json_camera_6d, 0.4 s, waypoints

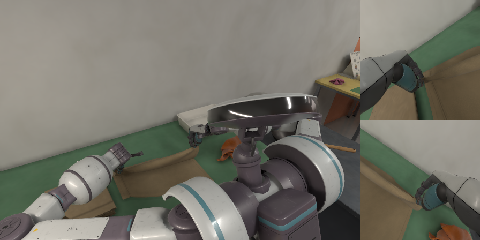R 84 138 1301, -8 79 61, -51 -56 65, 0, tips 24 55 151, 34 71 155, 6 63 153. L -317 255 1204, -8 80 60, 51 55 -66, 0, tips 22 -50 152, 29 -72 154, 6 -69 154. Base. Camera 962, 3 -85 -53
{"right": {"position": [0.084, 0.138, 1.301], "rotation": [-0.854, 0.258, -0.451, -0.513, -0.560, 0.651], "gripper": 0.000, "thumb": [0.024, 0.055, 0.151], "index": [0.034, 0.071, 0.155], "middle": [0.006, 0.063, 0.153]}, "left": {"position": [-0.317, 0.255, 1.204], "rotation": [0.856, -0.255, 0.450, 0.511, 0.548, -0.662], "gripper": 0.000, "thumb": [0.022, -0.050, 0.152], "index": [0.029, -0.072, 0.154], "middle": [0.006, -0.069, 0.154]}, "base": [0.000, 0.000, 0.000]}

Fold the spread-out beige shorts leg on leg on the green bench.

{"right": {"position": [0.102, 0.184, 1.291], "rotation": [-0.855, 0.260, -0.449, -0.505, -0.615, 0.606], "gripper": 0.000, "thumb": [0.025, 0.080, 0.139], "index": [0.029, 0.049, 0.146], "middle": [0.006, 0.057, 0.149]}, "left": {"position": [-0.306, 0.280, 1.195], "rotation": [0.856, -0.255, 0.450, 0.503, 0.612, -0.611], "gripper": 0.000, "thumb": [0.025, -0.077, 0.139], "index": [0.029, -0.051, 0.146], "middle": [0.006, -0.061, 0.150]}, "base": [0.000, 0.000, 0.000]}
